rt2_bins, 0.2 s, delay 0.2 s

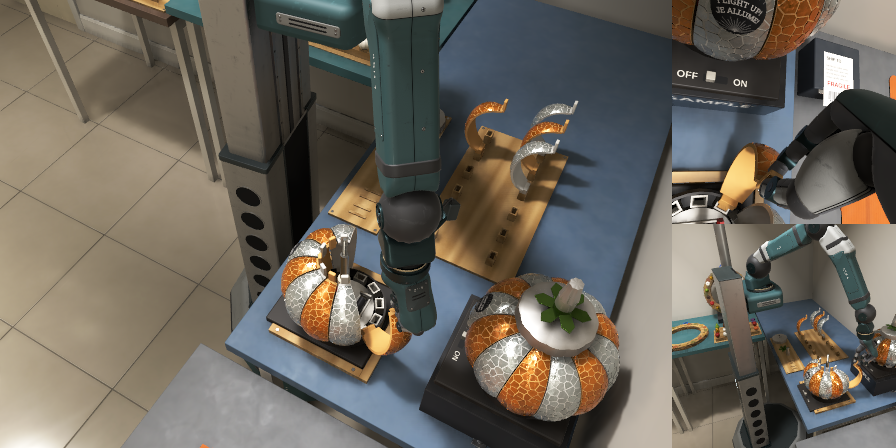R 337 -417 188, -36 30 -88, 62 -62 -47, 0, tips 16 39 124, 16 55 125, 7 45 63. Base. Camera 419 -863 978, -23 56 -79, 92 38 0

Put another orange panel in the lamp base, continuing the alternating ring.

0 120 132 129 128 128 128 255 128 128 128 128 128 128 128 128 128 128 128 128
